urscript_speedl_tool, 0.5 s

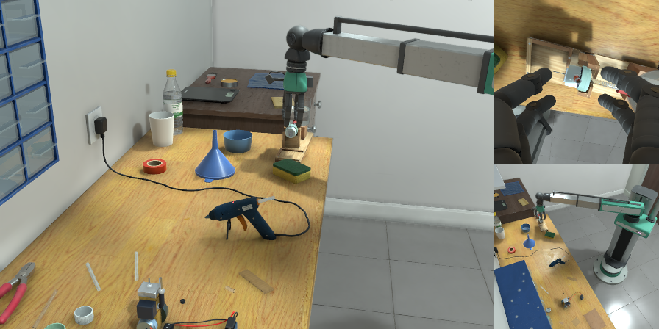R 143 539 1632, -4 100 -4, -1 4 100, 54, tips 18 -35 147, 18 35 146, -18 34 146, -18 -35 147. Camera 644, 0 39 92, 100 -1 0

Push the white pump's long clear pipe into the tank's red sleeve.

speedl(in_tool([-0.003, 0.008, 0.000, -0.07, -0.08, 0.47]), a=5)
rq_move(146)
set_thumb([0.000, 0.000, 0.000])
set_index([0.000, 0.000, 0.000])
set_middle([0.000, 0.000, 0.000])
set_ring([0.000, 0.000, 0.000])
